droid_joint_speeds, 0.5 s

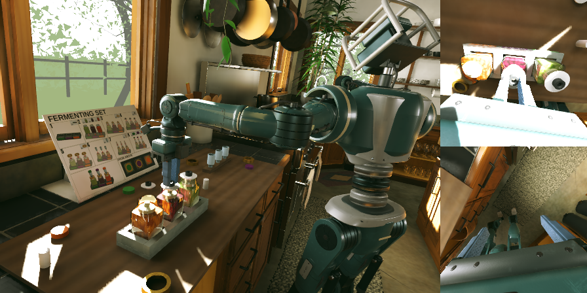R joints 104 55 -86 122 -75 98 -111, 364 -202 254, 0 0 -100, 0 -100 0, 110. L joints 90 127 -91 92 -90 90 -3, 116 675 154, 0 0 -100, 52 -86 0, 19. Torso joints 500. Base. Camera -576 888 476, 85 -44 -28, -43 -90 11

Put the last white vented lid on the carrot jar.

[0.00, 0.00, 0.00, 0.00, 0.00, 0.00, 0.00, 0.00, 0.00, 0.00, 0.00, 0.00, 0.00, 0.00, 0.00, 0.69, 0.000, 0.000, 0.000, 0.000]
